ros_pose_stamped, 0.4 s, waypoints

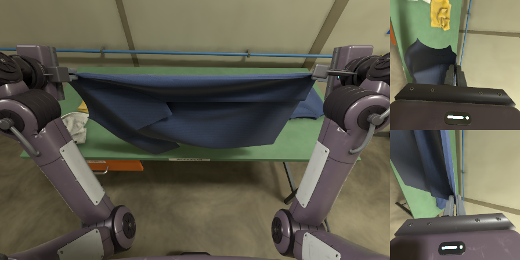R 547 -318 1303, 82 0 -58, 58 0 82, 5. L 546 320 1303, 81 0 -58, 58 0 81, 5. Base. Head 0 52. Camera 131 0 1604, 61 0 -79, 0 -100 0
right_pose: {position: {x: 0.5468, y: -0.3182, z: 1.3028}, orientation: {x: 0.626, y: 0.629, z: 0.326, w: 0.325}}
right_gripper: {position: 0.0050}
left_pose: {position: {x: 0.5465, y: 0.3195, z: 1.3033}, orientation: {x: 0.631, y: 0.627, z: 0.323, w: 0.324}}
left_gripper: {position: 0.0049}
base: {forward: 0.0000, left: 0.0000, turn_left: 0.000}
head: {pan: 0.000, tilt: 0.907}

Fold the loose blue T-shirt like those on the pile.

right_pose: {position: {x: 0.5465, y: -0.3183, z: 1.2643}, orientation: {x: 0.628, y: 0.631, z: 0.322, w: 0.323}}
right_gripper: {position: 0.0069}
left_pose: {position: {x: 0.5462, y: 0.3195, z: 1.2646}, orientation: {x: 0.632, y: 0.629, z: 0.321, w: 0.321}}
left_gripper: {position: 0.0064}
base: {forward: 0.0008, left: 0.0000, turn_left: 0.000}
